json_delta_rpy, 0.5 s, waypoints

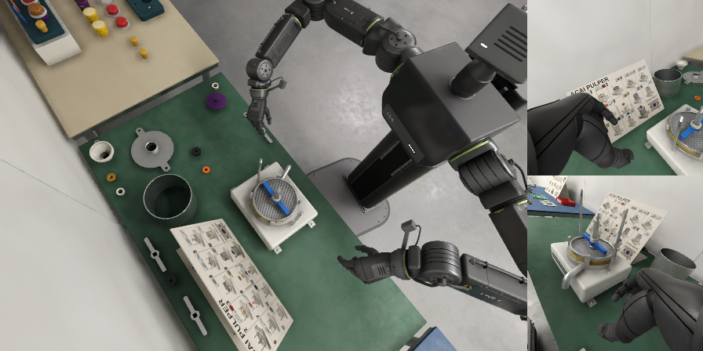R 441 -260 911, -27 32 -91, 78 63 -1, 23, tips 13 15 105, 13 64 106, 5 37 63, -8 33 56, -18 32 50. L 459 239 1103, 3 -45 -89, -100 -6 0, 26, tips 13 -13 105, 13 -66 105, 5 -37 62, -8 -34 55, -18 -33 50. Base. Camera 738 203 1844, -21 -30 -93, -91 42 7

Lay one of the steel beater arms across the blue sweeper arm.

{"right": {"position": {"x": -19.9, "y": -63.9, "z": -108.2}, "rotation": {"roll": -0.1, "pitch": -0.2, "yaw": 17.8}, "thumb": {"thumb_x": 0.1, "thumb_y": -0.6, "thumb_z": 0.0}, "index": {"index_x": -0.1, "index_y": -0.1, "index_z": 0.0}, "middle": {"middle_x": -0.1, "middle_y": 0.1, "middle_z": 0.1}, "ring": {"ring_x": -0.1, "ring_y": 0.6, "ring_z": -0.8}, "little": {"little_x": 0.3, "little_y": -0.1, "little_z": -0.5}}, "left": {"position": {"x": 0.0, "y": 0.0, "z": -0.1}, "thumb": {"thumb_x": -0.1, "thumb_y": -0.1, "thumb_z": 0.0}, "middle": {"middle_x": 0.0, "middle_y": 0.0, "middle_z": 0.1}, "ring": {"ring_x": 0.0, "ring_y": -0.1, "ring_z": -0.5}, "little": {"little_x": 0.6, "little_y": -0.3, "little_z": 0.1}}, "base": {"forward": 0.0, "left": 0.2, "turn_left": 0.0}}
